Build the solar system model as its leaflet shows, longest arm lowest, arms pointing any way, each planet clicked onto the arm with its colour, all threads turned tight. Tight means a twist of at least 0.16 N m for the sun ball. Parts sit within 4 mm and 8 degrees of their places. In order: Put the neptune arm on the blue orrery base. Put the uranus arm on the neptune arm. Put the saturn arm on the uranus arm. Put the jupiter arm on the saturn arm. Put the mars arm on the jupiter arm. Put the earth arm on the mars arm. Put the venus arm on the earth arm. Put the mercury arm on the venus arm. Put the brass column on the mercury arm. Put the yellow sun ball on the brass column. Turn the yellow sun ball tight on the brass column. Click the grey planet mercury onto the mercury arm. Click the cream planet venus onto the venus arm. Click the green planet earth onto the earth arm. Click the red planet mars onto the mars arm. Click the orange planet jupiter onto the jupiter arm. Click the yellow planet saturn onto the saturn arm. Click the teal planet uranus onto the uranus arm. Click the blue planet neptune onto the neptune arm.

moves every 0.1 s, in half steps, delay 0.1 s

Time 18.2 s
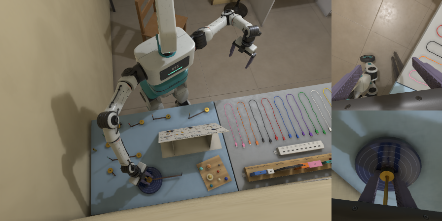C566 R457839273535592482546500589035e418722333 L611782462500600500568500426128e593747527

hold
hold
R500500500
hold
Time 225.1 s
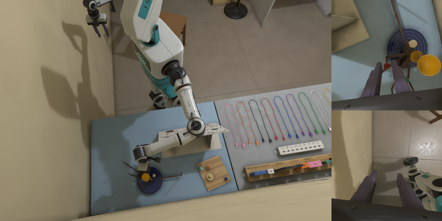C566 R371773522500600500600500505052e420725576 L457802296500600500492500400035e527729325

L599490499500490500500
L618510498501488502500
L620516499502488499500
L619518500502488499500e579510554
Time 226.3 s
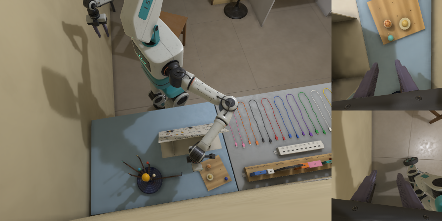C566 R371773522500600500600500505052e420725576 L532807295500600500518500402043e572733360

L612534500502486499500e519508538
L580562499500486500500e508514516
L547590499499486498500e499522503
L522586500499490498500
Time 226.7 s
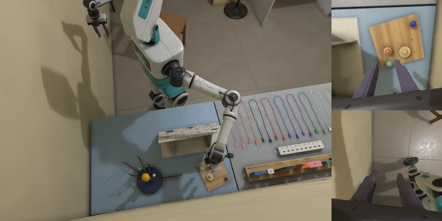C566 R371774522500600500600500505052e420726576 L553819295499600501529501404043e574737365

L504566500499494498500
L500536500499496498500
hold
hold
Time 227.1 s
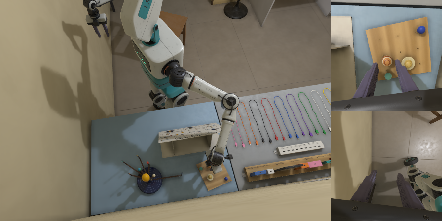C566 R371773522500600500600500505052e420725576 L554831295500600500533500406043e573738363

hold
L499530498
L499556498
L499552498e492520491
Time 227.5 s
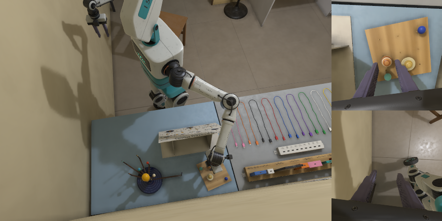C566 R371774522500600500600500505052e420725576 L554835295500600500533500406043e571739361

L499536498
L500520500
hold
hold
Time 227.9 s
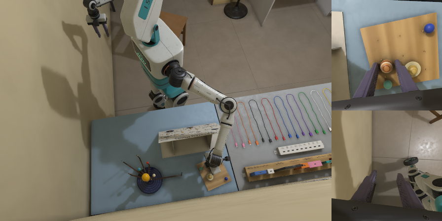C566 R371773522500600500600500505052e420726576 L554842295500600500533500406043e571742360

hold
L500500500500500500460
L500500500500500500460
L500500500500500500460
hold
L500500500500500500468
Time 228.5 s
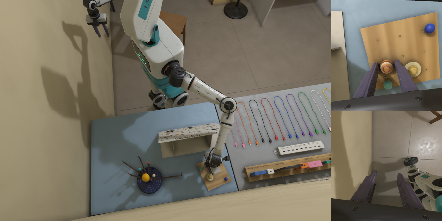C566 R371773522500600500600500505052e420726576 L554842295500600500533500406030e571742360

hold
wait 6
L500468500
L500432500
L499406503500502500500e516476521
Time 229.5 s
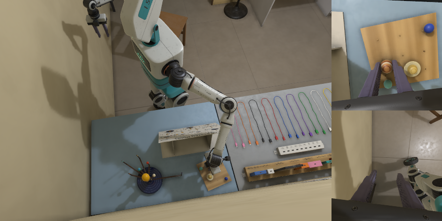C566 R371773522500600500600500505052e420726576 L554837294500600500533500406029e572739362

L494392502501504502500e514478522
L476392499503504501500e506480510
L449404495502506499500
L421428491
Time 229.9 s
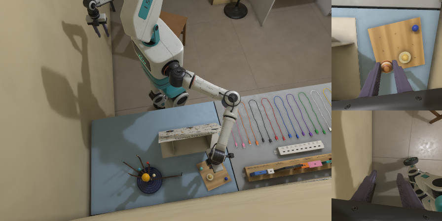C566 R371773522500600500600500505052e419726576 L550814294500600499530499405029e574734364

L398448489503504501500
L389462486501504502500e468494447
L387466487500504500500e461504442
L385466488500504500500
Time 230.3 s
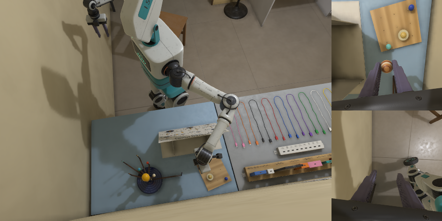C566 R371774522500600500600500505052e419726576 L528803292500600500527500404029e567733353

L387468487500504500500
L388468488501506502500
L388466488
L389466486500504500500
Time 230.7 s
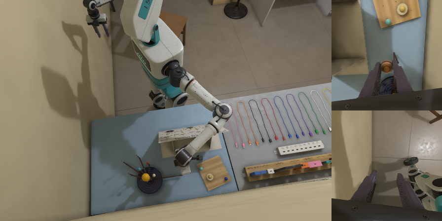C566 R371774522500600500600500505052e420726576 L503796289500600501524500403029e554731340

L389468486498504501500
L389468486498504501500
L390466487500504500500
L387466487500504500500
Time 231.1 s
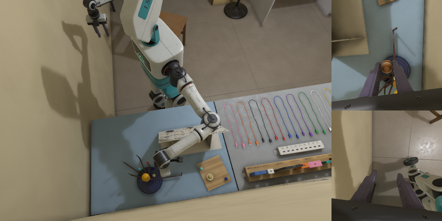C566 R371773522500600500600500505052e420726576 L478788286500600501521500402029e536729328

L387466487498504501500e401482468
L387466487498504501500
L389466486498504501500
L389472486498506501500
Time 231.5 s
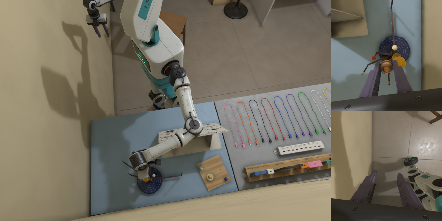C566 R371773522500600500600500505052e420726576 L453780283500600501518501402029e512725322

L393484488
L418528491498504501500
L450572492498506501500
L480582494
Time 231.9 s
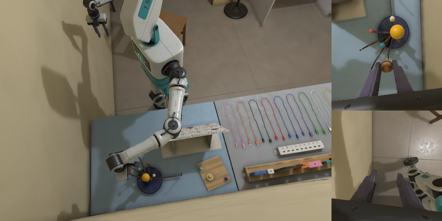C566 R371774522500600500600500505052e420726576 L432782281501600501514501401029e492726323

L496566498498502501500
L502536499498502501500
hold
hold
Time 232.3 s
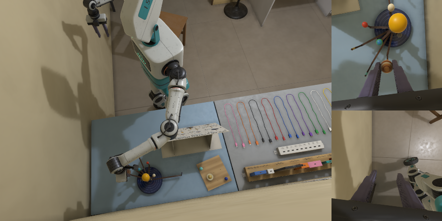C566 R371773522500600500600500505052e420726576 L431794281500600500512500401029e493729323

hold
hold
L494524499
L487544499
L489546498
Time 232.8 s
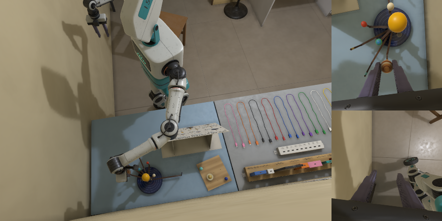C566 R371773522500600500600500505052e420726576 L430797281500600500512500401029e491731323

L493534497
L497524499
L500520500
L496520500498500494500
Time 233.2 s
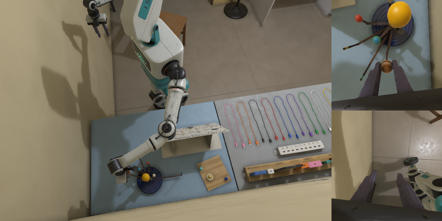C566 R371773522500600500600500505052e420726576 L428804280500600500512500401029e490734323

L489518502497500488500
L492512503
L498506501
L502504499500500500500
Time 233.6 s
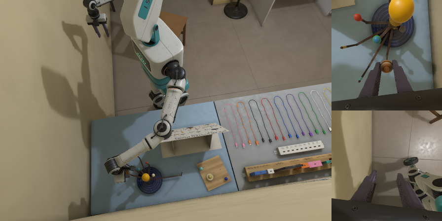C566 R371774522500600500600500505052e419726576 L427807281506600499512498401029e484734325

hold
hold
L500514500499500498500
L498522501
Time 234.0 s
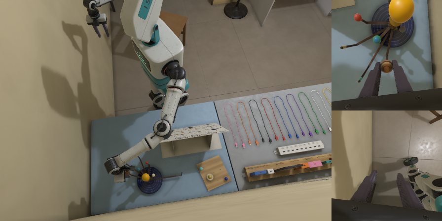C566 R371774522500600500600500505052e420726576 L427807281506600499512498401029e484734325

L500524500501500497500
L500520500501500497500
L503508501500500500500
L506496498502500503500
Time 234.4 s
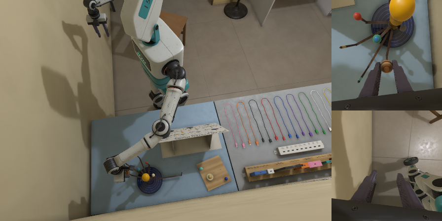C566 R371774523500600500600500505052e420726576 L427808281508600498513497401029e483735325

L510490496504500510500
L511488498503500512500
L509484499501500509500
L504484500
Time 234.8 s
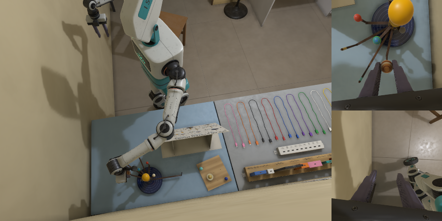C566 R371774522500600500600500505052e420726576 L428806280500600500513500401029e491734323

hold
hold
hold
L496502500
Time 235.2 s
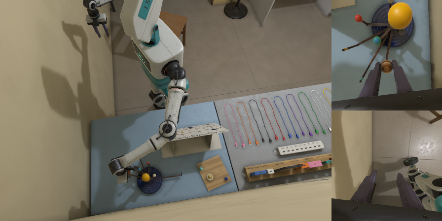C566 R371773522500600500600500505052e419726576 L429805280500600500513500401029e491734323

L496506500500500500510
L498506501
hold
hold
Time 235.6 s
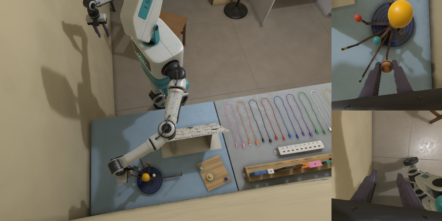C566 R371773522500600500600500505052e420726576 L428805280500600500513500401029e490734323

hold
hold
L500496500
L500468500
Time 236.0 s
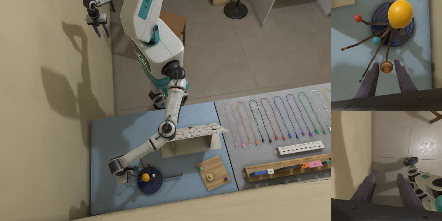C566 R371773522500600500600500505052e420726576 L429805280500600500513500401039e490734323

L500434500500500500512
L500404500
L506392501e498450501
L533408500
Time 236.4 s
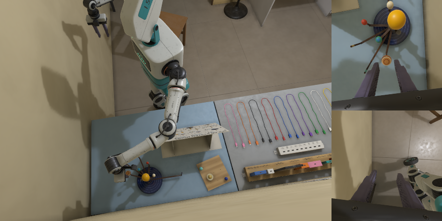C566 R371773522500600500600500505052e420726576 L429786280500600500513500401051e490726323

L565438499
L592490498
L606532499
L610550498
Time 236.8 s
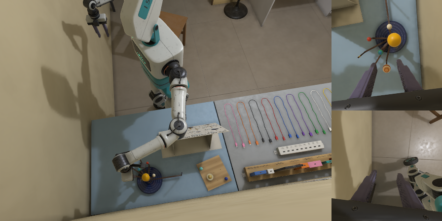C566 R371774522500600500600500505052e420726576 L448782280500600499513499401051e509725322

L610552498
L610552498
L609550499
L609550499
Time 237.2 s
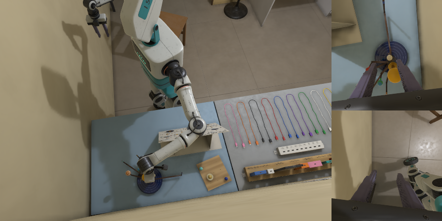C566 R371773522500600500600500505052e420726576 L472793280500600500513500401051e531729326

L609550499
L609550499
L609550499
L610552498
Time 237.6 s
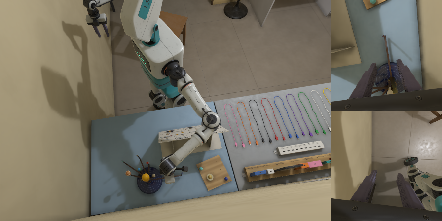C566 R371773522500600500600500505052e420726576 L497805279500600500513500401051e547730334

Re501500502 L609550497e550504537
L610550498e543504534
L608550498e538500530
L609550499e532498527
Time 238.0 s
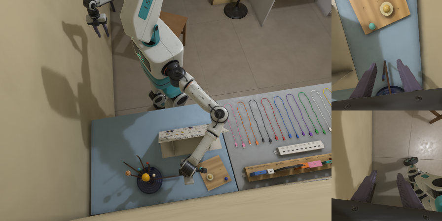C566 R371773522500600500600500505052e420725576 L521816279500600500513500401051e557730342

L609550499e526500522
L610550498e520502516
L606548499e511504510
Re497504499 L592542498e505508504
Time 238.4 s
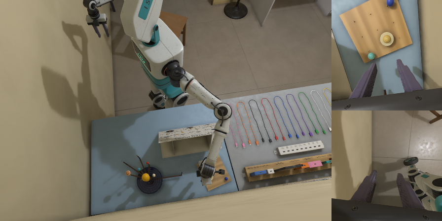C566 R371774522500600500600500505052e420726576 L545827279500600500513500401051e561731346

L573532499
L538516497
L511504498
L500500500
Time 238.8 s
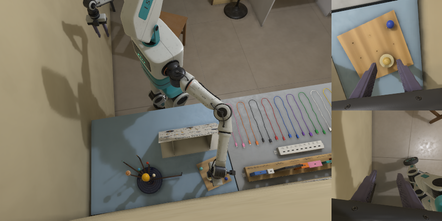C566 R371773522500600500600500505052e419726576 L555832278500600500513500401051e561732346

hold
L500506500
L498530501
L498552501
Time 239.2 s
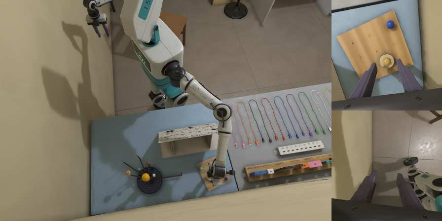C566 R371774522500600500600500505052e419726576 L555835279500600500513500401051e560732345

L497552499
L500538500
L500518500
hold
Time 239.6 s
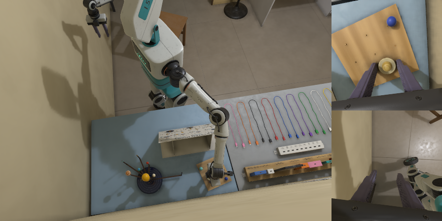C566 R371773522500600500600500505052e419726576 L555843279500600500513500401051e556734341

hold
L502500499
hold
L499500498500500500460e494494494
L500500500500500500460e494492494
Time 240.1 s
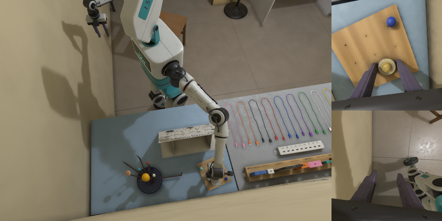C566 R371773522500600500600500505052e419726576 L555843278500600500513500401051e555733340

L500500500500500500460e497494499
L500500500500500500490
L500500500500500500490
L500500500500500500490
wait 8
L500466500500502500500
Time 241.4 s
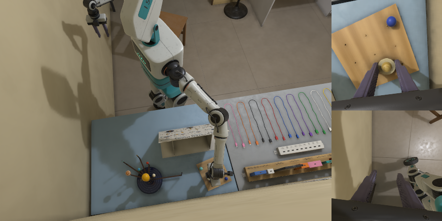C566 R371773522500600500600500505052e420725576 L555843278500600500513500401042e555733340

L496432500
L477414508501504502500
L452408514501506502500
L423420521502506499500
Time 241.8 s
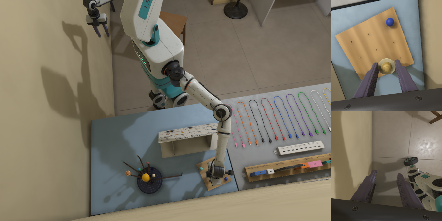C566 R371773522500600500600500505052e420725576 L551828279499600499510500401042e562728348

L403436526502506499500
L394442527502506499500
L392442528503506501500
L392444528501508502500
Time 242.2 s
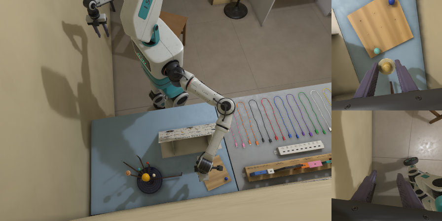C566 R371773522500600500600500505052e420725576 L530813285501600499506499400042e563724348

L394444527501508502500e483506480
L394444527501506502500e476514473
L394444527503506501500
L394444527502506499500
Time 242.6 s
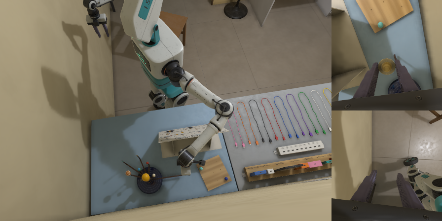C566 R371774522500600500600500505052e419726576 L506800291500600500500500400042e558726343

L393444526500506500500
L393444526501508502500
L394444527501508502500
L394444527500506500500
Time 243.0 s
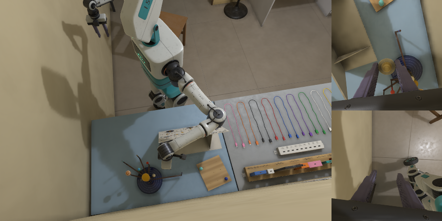C566 R371773522500600500600500505052e419726576 L483787297500600500495500400042e545729333

L396444526500506500500
L396444526500506500500e408500459
Re502492499 L394448527500508500500e403492467
L394466527500508500500
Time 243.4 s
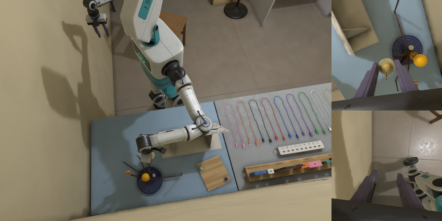C566 R371773522500600500600500505052e420725576 L459775303500600500490500400042e524729324

L400494526500508500500
L433548517501508502500
L471596507499508503500
L496598500499506503500
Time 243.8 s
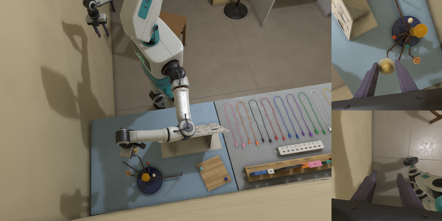C566 R371774522500600500600500505052e420725576 L441779308501600500484501401042e512732322

L502574499501504502500
L500540500
hold
hold
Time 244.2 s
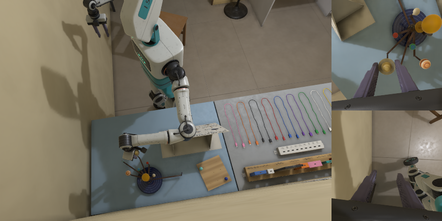C566 R371774522500600500600500505052e420725576 L441793308500600501481501402042e514735322

hold
hold
hold
L494526499
L488552500
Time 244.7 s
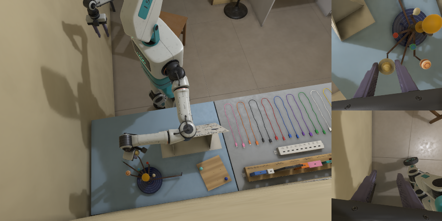C566 R371773522500600500600500505052e420725576 L441793308500600500482500402042e514735322

L491556501
L496542500498502501500
L498530501
L498520501
